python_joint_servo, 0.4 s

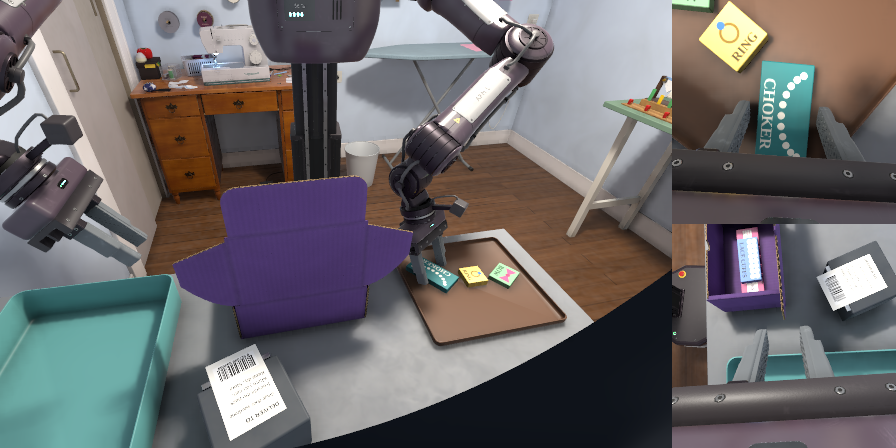R joints 97 30 -128 41 -60 63 -165, 625 -271 1060, -7 57 -82, 99 12 0, 30. L joints 57 38 -92 89 -64 -49 -4, 483 223 842, 30 27 -91, 67 -74 0, 65. Torso joints 854. Base. Camera 1003 -33 1371, -79 8 -60, 9 100 1
right.servo_j([1.687, 0.525, -2.228, 0.723, -1.053, 1.105, -2.882])
right.gripper.move(0.030)
left.servo_j([0.993, 0.671, -1.608, 1.548, -1.110, -0.853, -0.065])
left.gripper.move(0.065)
torso.move(0.854)
base.move(0.000, 0.000, 0.000)

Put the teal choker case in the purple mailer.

left.servo_j([0.993, 0.671, -1.608, 1.549, -1.111, -0.853, -0.064])
left.gripper.move(0.037)
